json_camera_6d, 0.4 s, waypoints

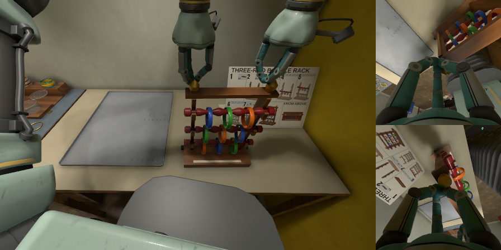R 222 -128 374, 0 67 74, -86 39 -34, 0, tips 0 -3 145, -3 7 143, -10 0 147. L 13 -127 377, 0 67 75, 99 12 -10, 0, tips 0 6 146, 7 -2 147, -4 -5 147. Base. Head 10 48. Camera 553, 0 -67 -75
{"right": {"position": [0.222, -0.128, 0.374], "rotation": [0.517, 0.635, -0.574, -0.856, 0.387, -0.343], "gripper": 0.000, "thumb": [0.000, -0.003, 0.145], "index": [-0.003, 0.007, 0.143], "middle": [-0.010, 0.000, 0.147]}, "left": {"position": [0.013, -0.127, 0.377], "rotation": [0.154, -0.737, 0.658, 0.988, 0.115, -0.103], "gripper": 0.000, "thumb": [0.000, 0.006, 0.146], "index": [0.007, -0.002, 0.147], "middle": [-0.004, -0.005, 0.147]}, "base": [0.000, 0.000, 0.000], "head": [0.175, 0.838]}

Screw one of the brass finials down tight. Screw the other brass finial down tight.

{"right": {"position": [0.223, -0.133, 0.378], "rotation": [0.518, 0.635, -0.573, -0.856, 0.388, -0.343], "gripper": 0.023, "thumb": [0.000, 0.014, 0.133], "index": [-0.019, -0.011, 0.127], "middle": [0.020, -0.012, 0.126]}, "left": {"position": [0.013, -0.132, 0.381], "rotation": [0.154, -0.738, 0.658, 0.988, 0.115, -0.102], "gripper": 0.014, "thumb": [0.000, -0.010, 0.137], "index": [-0.016, 0.010, 0.131], "middle": [0.017, 0.010, 0.131]}, "base": [0.000, 0.000, 0.000], "head": [0.176, 0.838]}
